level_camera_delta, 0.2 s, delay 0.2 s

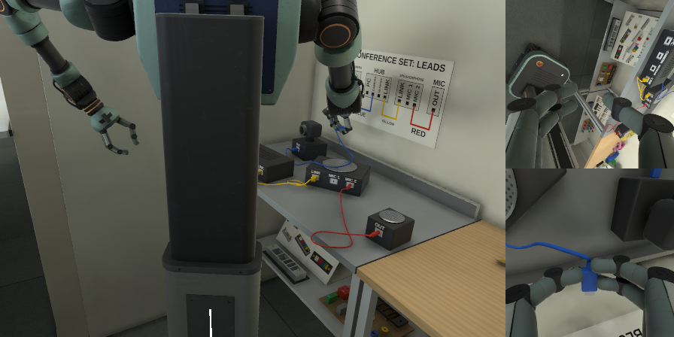R 366 444 1478, 11 93 35, -48 -26 84, 9, tips 0 -15 130, 12 9 128, -12 13 130. L -398 431 1189, 57 81 11, 64 -52 56, 30, tips 0 24 146, 12 -23 147, -12 -23 147. Base. Camera 608, 1 39 92, 100 -3 0

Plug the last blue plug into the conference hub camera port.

R405515468489499505491t500515490i500492496m500488493 L500500500500500500501t500500500i500500500m500500500 B500500500
